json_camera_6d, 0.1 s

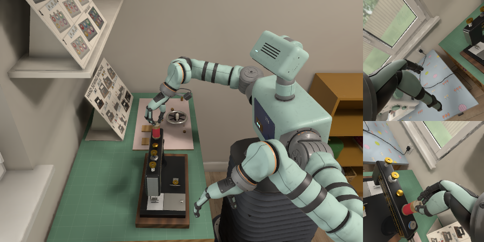R -95 1 1103, -3 81 59, -90 23 -36, 10, tips 13 28 105, 20 51 105, 5 50 105. L 89 225 752, -3 80 59, 98 -9 16, 81, tips 13 10 103, 18 -89 104, 3 -90 105. Base. Camera 966, 3 -81 -59
{"right": {"position": [-0.095, 0.001, 1.103], "rotation": [0.427, 0.546, -0.721, -0.904, 0.231, -0.360], "gripper": 0.010, "thumb": [0.013, 0.028, 0.105], "index": [0.020, 0.051, 0.105], "middle": [0.005, 0.050, 0.105]}, "left": {"position": [0.089, 0.225, 0.752], "rotation": [-0.181, -0.588, 0.789, 0.983, -0.086, 0.161], "gripper": 0.081, "thumb": [0.013, 0.010, 0.103], "index": [0.018, -0.089, 0.104], "middle": [0.003, -0.090, 0.105]}, "base": [0.000, 0.000, 0.000]}

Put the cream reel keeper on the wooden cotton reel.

{"right": {"position": [-0.095, 0.003, 1.104], "rotation": [0.427, 0.545, -0.722, -0.904, 0.231, -0.360], "gripper": 0.000, "thumb": [0.012, 0.032, 0.104], "index": [0.020, 0.050, 0.105], "middle": [0.005, 0.048, 0.104]}, "left": {"position": [0.088, 0.225, 0.752], "rotation": [-0.181, -0.587, 0.789, 0.983, -0.086, 0.161], "gripper": 0.081, "thumb": [0.013, 0.010, 0.103], "index": [0.018, -0.089, 0.104], "middle": [0.003, -0.090, 0.105]}, "base": [0.000, 0.000, 0.000]}
